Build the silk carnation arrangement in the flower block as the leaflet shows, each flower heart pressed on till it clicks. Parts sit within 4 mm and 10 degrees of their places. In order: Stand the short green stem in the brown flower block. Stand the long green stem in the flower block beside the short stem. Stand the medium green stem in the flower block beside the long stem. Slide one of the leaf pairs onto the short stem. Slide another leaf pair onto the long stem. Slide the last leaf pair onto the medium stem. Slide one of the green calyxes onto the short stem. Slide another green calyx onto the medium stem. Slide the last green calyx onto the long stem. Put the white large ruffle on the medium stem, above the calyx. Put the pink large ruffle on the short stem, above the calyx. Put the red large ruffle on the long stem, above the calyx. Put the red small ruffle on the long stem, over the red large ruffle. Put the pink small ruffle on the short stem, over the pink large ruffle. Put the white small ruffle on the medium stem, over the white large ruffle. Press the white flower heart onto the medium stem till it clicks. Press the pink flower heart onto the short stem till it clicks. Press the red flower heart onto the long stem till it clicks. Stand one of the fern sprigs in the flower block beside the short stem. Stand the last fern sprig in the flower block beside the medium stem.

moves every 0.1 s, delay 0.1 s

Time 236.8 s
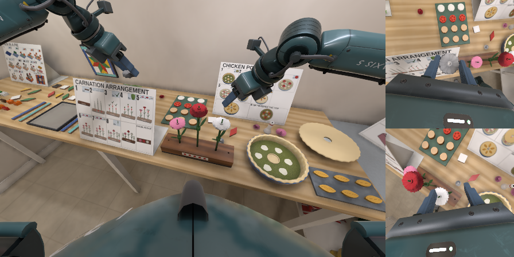C546 R536564344475586544586499552066e614521284 L448546363529586541582500442045e386522285 E500546

R544524512
R543526511
R542527510
R542528510
R542528511
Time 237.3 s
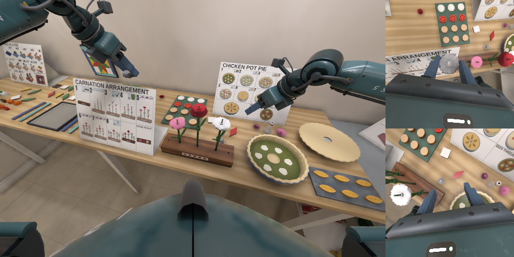C546 R560578350475587543585499552066e625531271 L448546363529586541582500442045e386522285 E500546

R542527511
R542527511e505506489
R542527511
R542527511
R542528510
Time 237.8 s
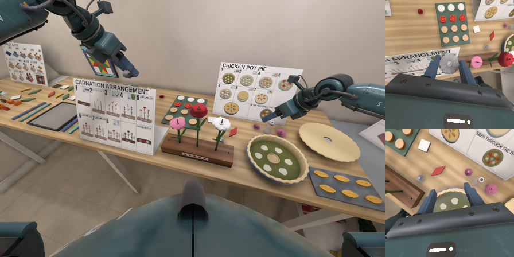C546 R583594356475587543585499552066e629536264 L448546363529586541582500442045e386522285 E500546

R542527510
R542527511
R542527511
R542527511
R540527510
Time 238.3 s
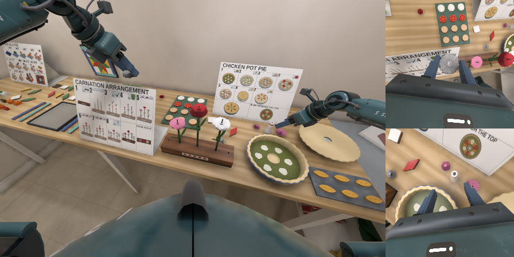C546 R606609362474587542585500552066e628541265 L448546363529586541582500442045e386522285 E500546

R538525510
R530520508
R521514505
R511507502
hold
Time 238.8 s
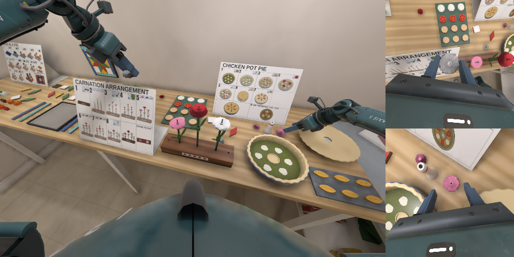C546 R622620366474587542585500553066e624548271 L448546363529586541582500442045e386522285 E500546

hold
R499506503
R497513506
R494517508
R495516508
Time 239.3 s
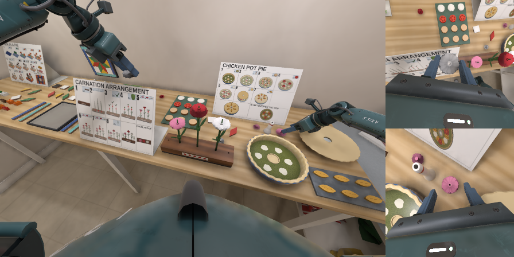C546 R621624368474587542585500552066e623550274 L448546363529586541582500442045e386522285 E500546

R495514507
R496512506
R497511505
R497509505
R499506503
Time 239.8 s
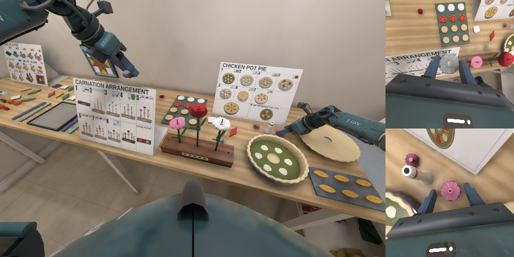C546 R619631371474587542585500552066e619555279 L448546363529586541582500442045e386522285 E500546

hold
hold
R500499499500500500474
hold
R500500500
